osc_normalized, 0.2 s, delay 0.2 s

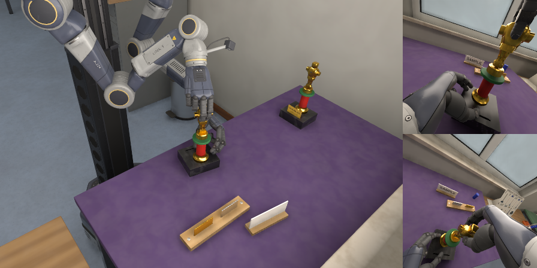R 441 -3 220, 0 0 -100, 79 -61 0, 21, tips 14 28 124, 23 64 125, 6 65 125, -10 43 56, -22 42 51. L 427 34 50, 25 -79 -56, -97 -22 -12, 51, tips 15 -14 125, 24 -80 126, 6 -80 125, -10 -40 66, -21 -39 60. Base. Camera 910 -579 774, -48 59 -65, 75 66 5

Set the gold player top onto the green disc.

[-0.002, -0.002, 0.084, -0.001, 0.000, 0.127, 0.39, 0.003, -0.024, 0.001, 0.000, 0.016, 0.001, 0.000, 0.021, 0.002, 0.000, 0.000, 0.000, 0.000, 0.000, 0.000, 0.000, 0.000, 0.000, 0.000, 0.000, 0.000, -0.08, 0.000, 0.000, -0.006, 0.000, 0.000, 0.000, 0.000, 0.000, 0.000, 0.000, 0.000, 0.000, 0.000, 0.000, 0.000, 0.000, 0.000, 0.000]
